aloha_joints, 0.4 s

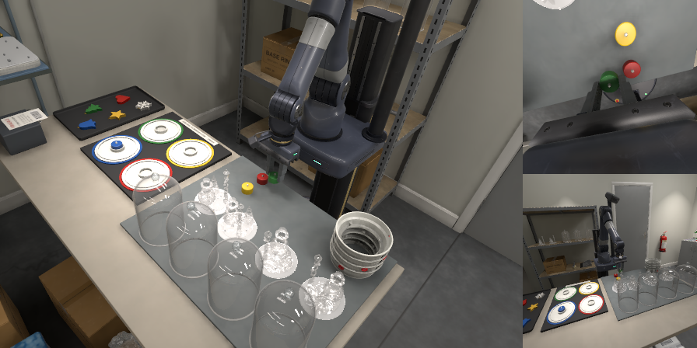R joints -13 25 113 0 41 13, 384 78 71, 2 0 -100, 0 -100 0, 33. Torso joints 518. Base. Camera 1030 570 763, -58 -49 -65, -69 72 8
[-0.234, 0.441, 1.973, -0.004, 0.712, 0.234, 0.30, 0.518, 0.000, 0.000, 0.000]

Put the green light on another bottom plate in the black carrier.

[0.095, 0.383, 1.959, 0.008, 0.729, -0.104, 0.00, 0.518, 0.000, 0.000, 0.000]
